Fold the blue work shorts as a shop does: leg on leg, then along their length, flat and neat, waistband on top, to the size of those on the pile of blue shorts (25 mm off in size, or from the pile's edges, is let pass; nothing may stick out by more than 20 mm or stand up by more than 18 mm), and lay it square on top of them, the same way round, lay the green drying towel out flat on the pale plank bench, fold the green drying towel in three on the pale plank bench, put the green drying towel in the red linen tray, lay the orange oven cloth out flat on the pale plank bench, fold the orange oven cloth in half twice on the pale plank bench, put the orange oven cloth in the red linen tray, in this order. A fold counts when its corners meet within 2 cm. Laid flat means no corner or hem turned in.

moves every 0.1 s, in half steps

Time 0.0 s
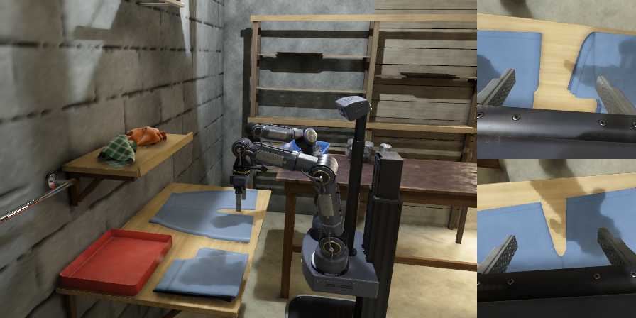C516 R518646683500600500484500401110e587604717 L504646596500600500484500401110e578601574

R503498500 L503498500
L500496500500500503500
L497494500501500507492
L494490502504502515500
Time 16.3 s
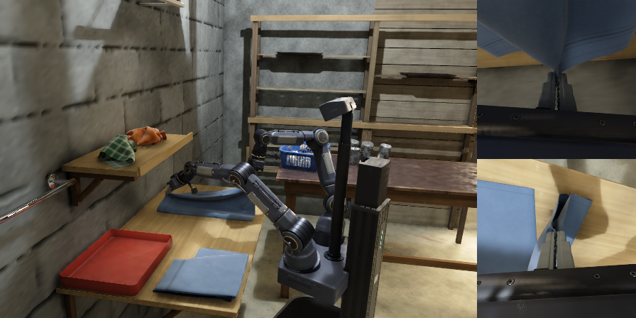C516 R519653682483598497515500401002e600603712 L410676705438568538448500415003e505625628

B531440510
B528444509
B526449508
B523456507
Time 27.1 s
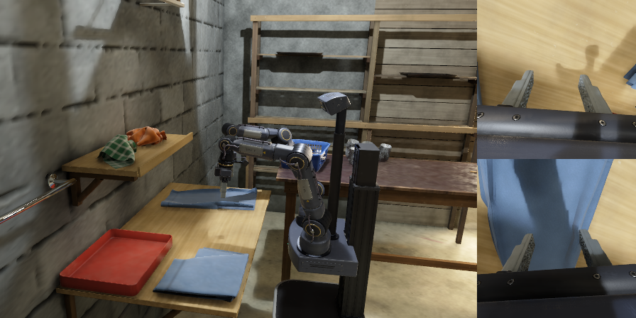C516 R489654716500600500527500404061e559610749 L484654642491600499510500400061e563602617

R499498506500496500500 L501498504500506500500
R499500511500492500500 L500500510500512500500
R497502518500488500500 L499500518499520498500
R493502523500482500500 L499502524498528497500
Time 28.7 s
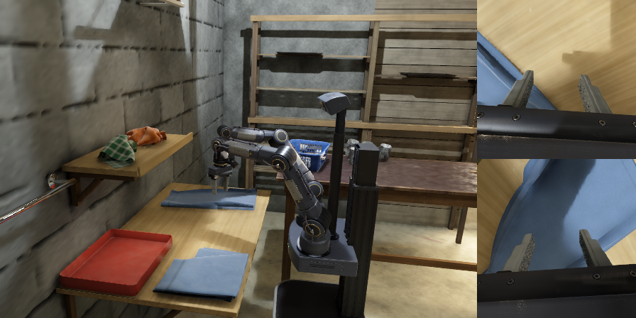C516 R482661736500600500576500435061e556614758 L480661668499600500427500432061e548607628

R493518523500472500500 L491516543500540500500
R493520523500472500503 L492520545500540500503
R495522522500470500500 L490522546500540500500
R493524523501470502505 L490524549500540500505
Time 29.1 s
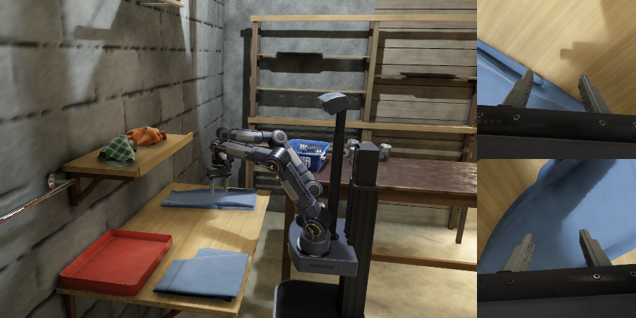C516 R480664740500600500586499449061e555616760 L478664676500600500412500452061e542610633

R492526522500470503500 L490528549500540500500
R493526521500470500503 L490528549500540500507
R497528518500470500500 L489530550500540500500
R495530517500472500500 L487530551501540502508
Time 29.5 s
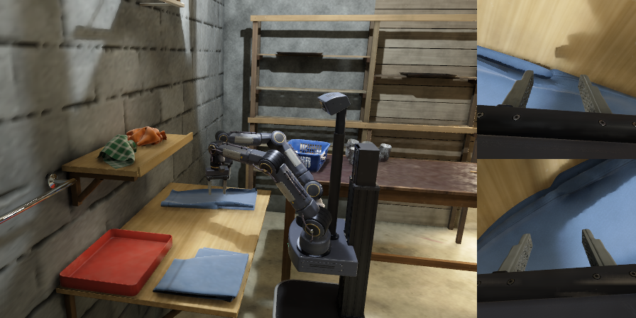C516 R478671745500600500596500472068e555618763 L475671687500600499402500482061e537615639

R495530517500474500500 L490530549501536502500
R496526514500476500500 L492526542500532500500
R497520510500482500500 L494520531500524500500
R499512506500488500503 L496514521500516500500
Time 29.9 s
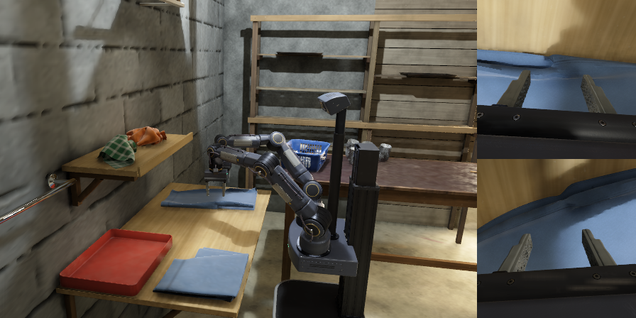C516 R477676748501600500599499488068e554620766 L473677696500600499400500505069e532619645

R501506502 L499506511501508502500
hold
R502498499
hold
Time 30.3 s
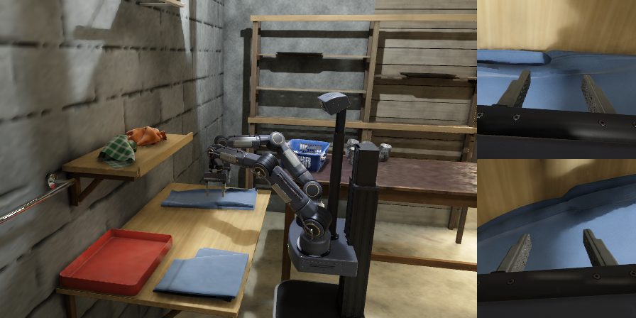C516 R477677749501600500600499490071e554620766 L472677697500600500400500509069e532620646

hold
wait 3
L501498494
R503498498
hold
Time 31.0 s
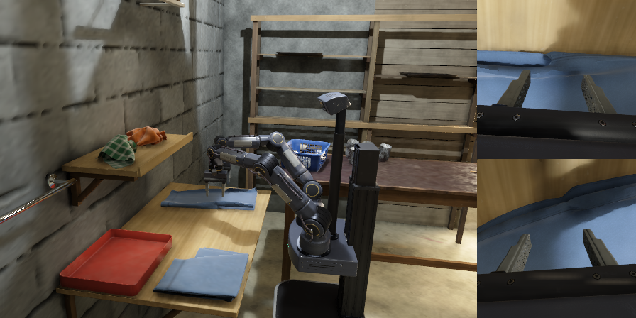C516 R477677749501600500600499490071e554620766 L472677697500600500400500509069e532620646

hold
hold
R500506500 L502506506
R501514502 L502514512
R501524504 L501526517
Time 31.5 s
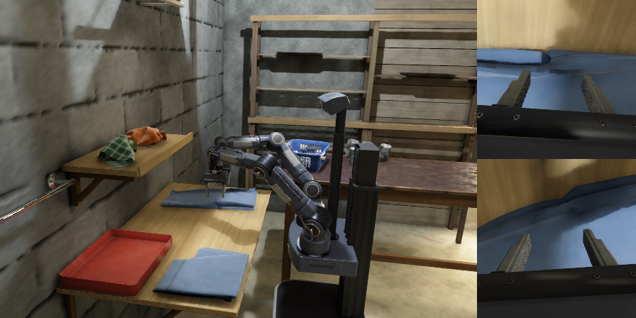C516 R477680749501600500600499490071e554621766 L472679699500600500400500509069e531621646

R501530504 L502532519
R500536503 L504536518
R500538503 L503536513
R501540502 L502538506
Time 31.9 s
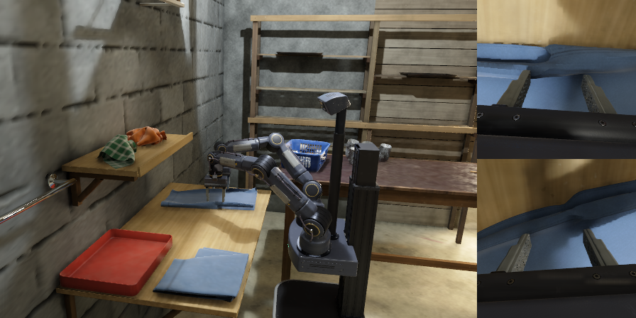C516 R477687750501600500600499490071e553622768 L472687702500600500400500509069e530623648

R503538500 L500538500
R502530499 L502532499
R502522499e495510509 L502524499
R502512499501500502497e496508508 L502512499
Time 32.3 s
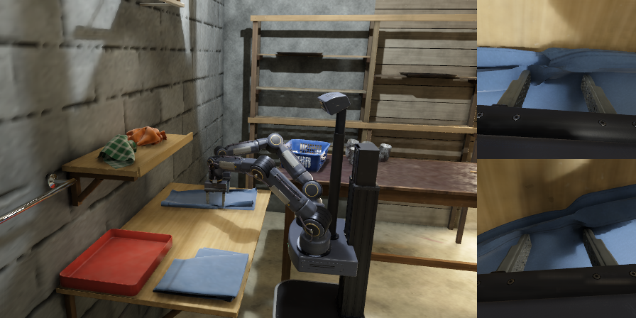C516 R477693750500600500600500490071e552623769 L472692702500600500400500509069e529624648

R502506499500500500496
R502506499500500500509
hold
hold
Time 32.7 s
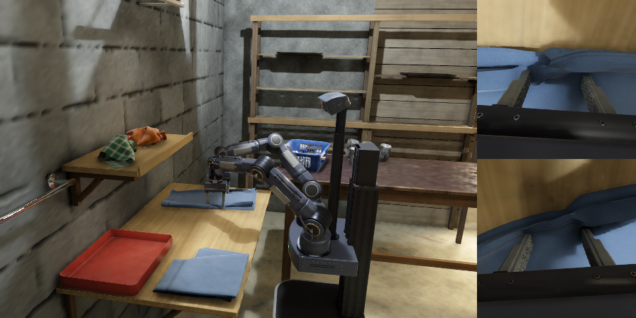C516 R477693750500600500600500490067e552623769 L472693702500600500400500509069e529624648

hold
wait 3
R503506500499498498494 L502506499500502500494
hold
R502506499500500500500
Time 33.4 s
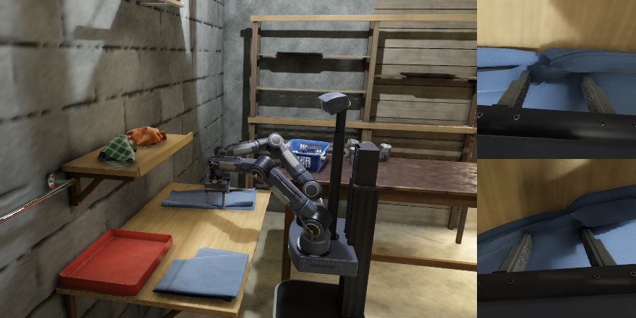C516 R477693750500600499600500491068e552624770 L472693702500600500400500509069e529624648

hold
hold
hold
R503506500500500500493 L502506499500500500493
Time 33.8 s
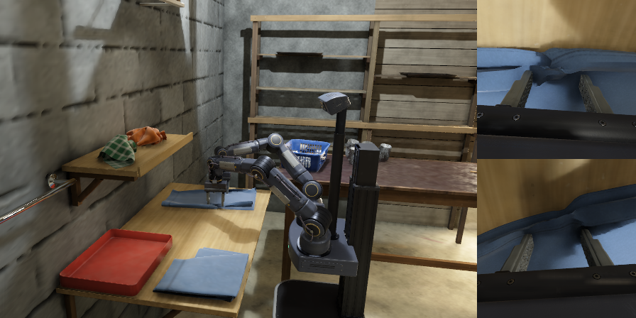C516 R477693750499600500600500491058e552624770 L472693702500600501400500509057e529624648

hold
hold
hold
R502506499500500497493 L500506497498500501493
hold
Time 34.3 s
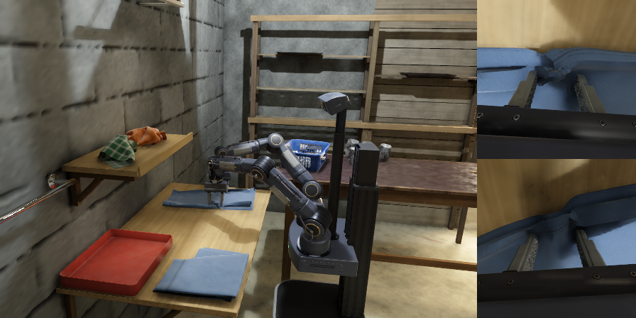C516 R477693750500600500600500491051e552624769 L472693702500600501400500509050e529624648

hold
hold
R503506500500500500493 L502506499500500500493
hold
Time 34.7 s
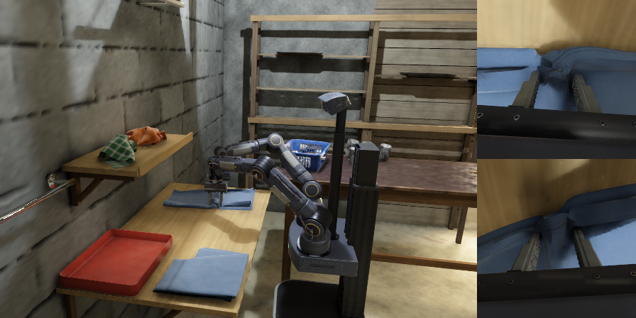C516 R477693750500600500600500491044e552624769 L472693702500600501400500509044e529624648

hold
hold
R502506499500500500493 L500506497500500500493
hold
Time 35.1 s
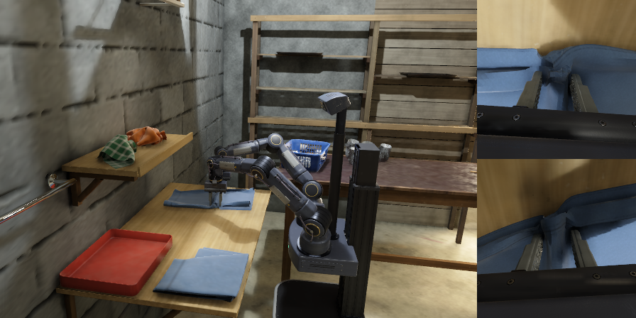C516 R477693750500600500600500490038e552624769 L472693702500600501400500509038e529624648

hold
hold
R503506500502500499493 L502506499497500500493
hold
hold
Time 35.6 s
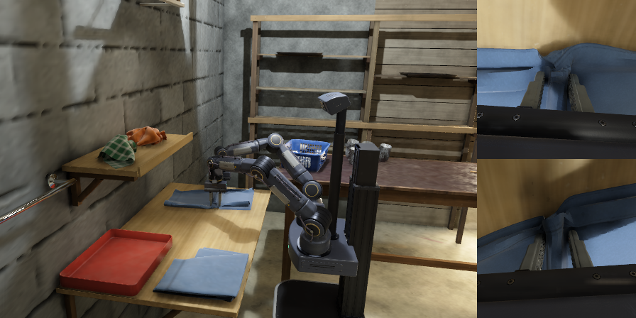C516 R477693750500600500600500490032e552624769 L472693702500600500400500509031e528624649

hold
R503506500499498498493 L502506499500500500493
hold
R502506499500500500500 L500506497
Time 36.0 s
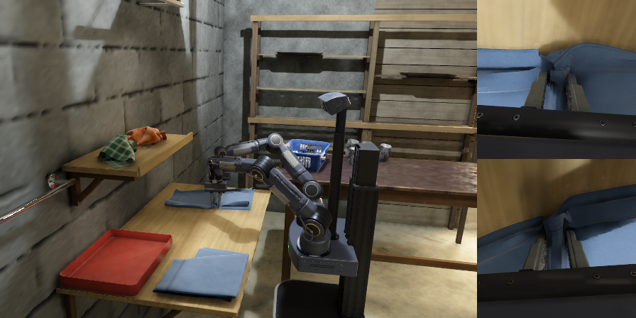C516 R477693750500600500600500491025e552624770 L472693702500600500400500509025e528624648

hold
R503506500500500500493 L500506497500500500493
hold
R504506499
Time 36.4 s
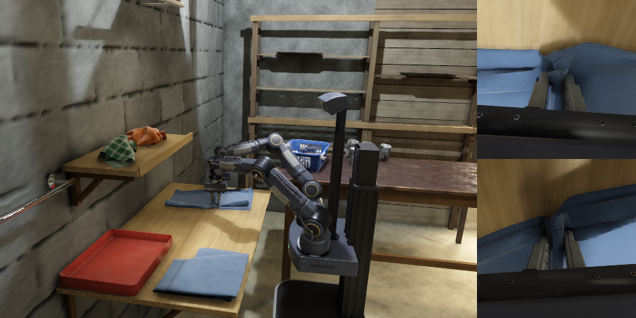C516 R477693750499600500600501491020e552624770 L472693702500600501400500509019e528624648

hold
R504506499502500499492 L502506499498500501492
hold
hold
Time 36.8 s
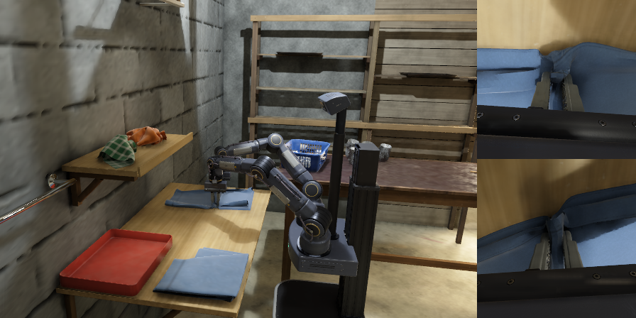C516 R477693750499600500600501491015e552623769 L472693702500600500400500509015e529624648

hold
R504506499499500498492 L503506498500500500493
hold
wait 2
R503506500500500497493 L503506498499500498493
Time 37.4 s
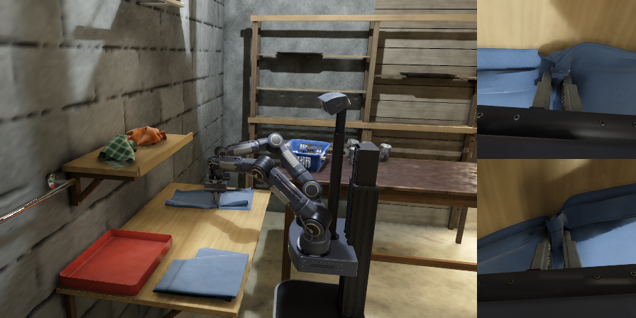C516 R477693750499600500600501490013e552623770 L472693702500600501400499509013e529624648

hold
hold
hold
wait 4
R504496499500498500500 L503496498
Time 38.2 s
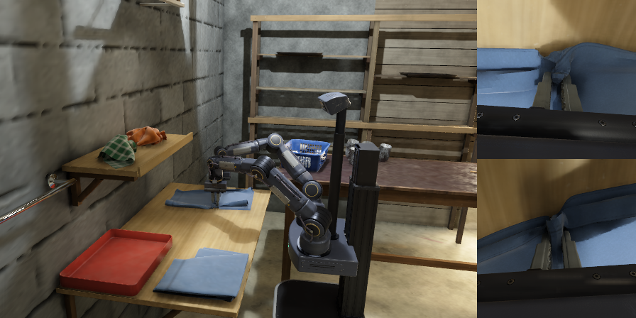C516 R477693750500600500600500490013e552624769 L472693702500600500400500509012e529624648

R504484499501498502500 L503486498498500501500
R504468499501500504500 L503468498500500503500
R504452499501500504500 L502452499501500504495
R504438499499500506494 L502438499501500507495
